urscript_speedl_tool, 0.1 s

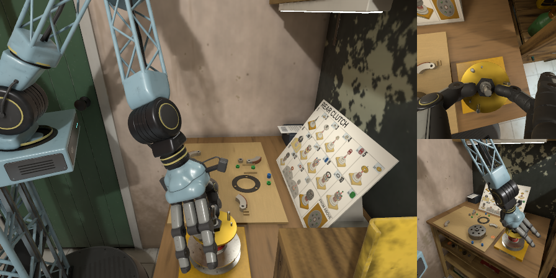R -5 450 433, 40 90 -15, -24 -5 -97, 34, tips 0 -31 158, 30 114 166, 0 26 160, -30 116 163. Camera 570, -2 46 89, 100 4 0

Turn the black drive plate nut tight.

speedl(in_tool([0.000, 0.000, 0.000, -0.10, -0.01, 0.19]), a=5)
rq_move(223)
set_thumb([0.000, 0.000, 0.000])
set_index([0.000, 0.000, 0.000])
set_middle([0.000, 0.000, 0.000])
set_ring([0.000, 0.000, 0.000])
